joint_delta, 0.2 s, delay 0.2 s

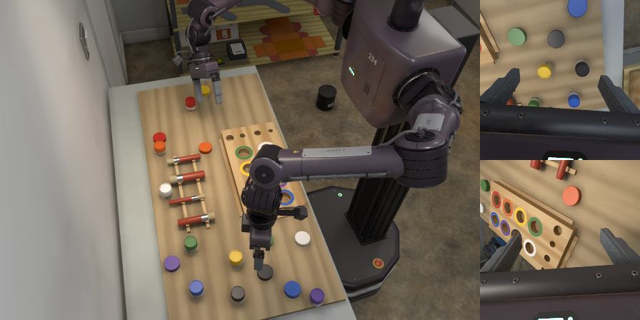R joints 87 64 -92 89 -67 30 99, 517 -255 165, 3 58 -82, 35 -77 -53, 110. L joints 123 42 -133 85 -73 25 104, 545 321 209, 0 0 -100, 39 92 0, 110. Torso joints 781. Base. Camera 758 803 1204, -20 -59 -78, -95 31 0

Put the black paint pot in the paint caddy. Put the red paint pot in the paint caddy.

R654408323484476479519500 L500501500501501499501500 T501 B500500500
